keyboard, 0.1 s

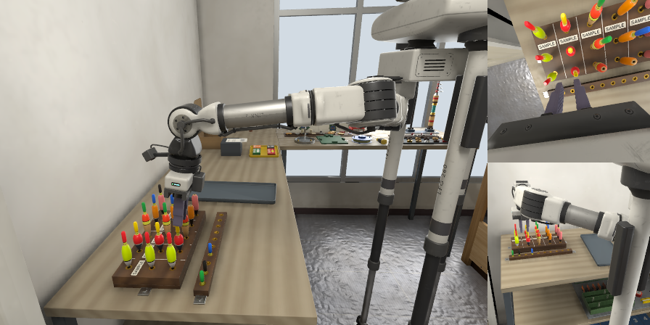R -153 320 563, -17 99 1, 7 1 100, 21. Base. Camera 457, -1 32 95, 100 2 0

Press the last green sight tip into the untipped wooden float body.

> d11 f9 s16
